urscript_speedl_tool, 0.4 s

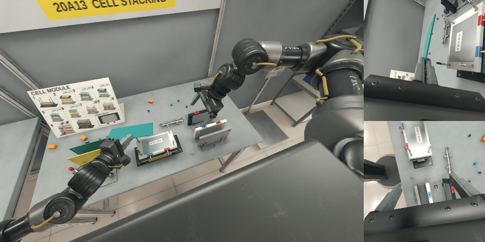R 72 462 377, -43 90 -3, -33 -13 93, 110. L -225 501 273, 25 38 89, 8 91 -41, 2. Base. Camera 1601, 0 81 59, 100 0 0

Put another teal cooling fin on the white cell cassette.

speedl(in_tool([0.000, 0.000, 0.000, 0.00, 0.00, 0.00]), a=5) # right
rq_move(1) # right
speedl(in_tool([0.143, 0.078, 0.059, 0.59, -0.19, 0.22]), a=5) # left
rq_move(255) # left
set_base([0.000, 0.000, 0.000])
